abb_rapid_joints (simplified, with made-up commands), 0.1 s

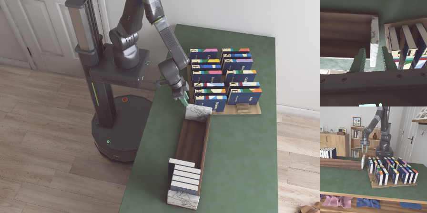R joints 34 32 101 30 29 -67, 450 -262 164, 42 1 -91, -14 99 -5, 33. Torso joints 504. Base. Camera 531 -1148 1281, -14 59 -80, 97 23 0
MoveAbsJ [33.6,32.2,101.2,30.2,29.1,-66.5], v10, fine, tool0;
g_MoveTo 32.8;
Set_torso [503.8];
Set_base [0.0,0.0,0.0];

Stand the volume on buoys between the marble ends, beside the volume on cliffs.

MoveAbsJ [22.7,30.8,103.8,14.3,29.5,-43.8], v800, fine, tool0;
Set_base [0.1,-0.1,0.0];
